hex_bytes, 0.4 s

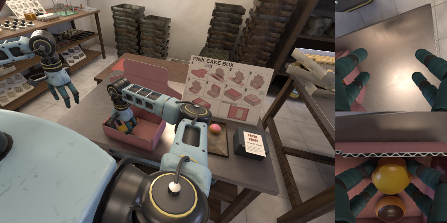R -158 562 505, -3 100 0, -94 -3 33, 38, tips 19 -27 131, 19 27 131, -19 27 131, -19 -27 131. L -381 427 531, 0 100 0, -83 0 56, 62, tips 18 39 131, 19 -39 131, -19 -39 131, -19 39 131. Base. Camera 1447, 5 66 75, 100 -8 0

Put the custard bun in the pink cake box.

8047F2819800800800AAB800800800800800800800800800800800800800800800800800800728800800800800800800800800800800800800800800800
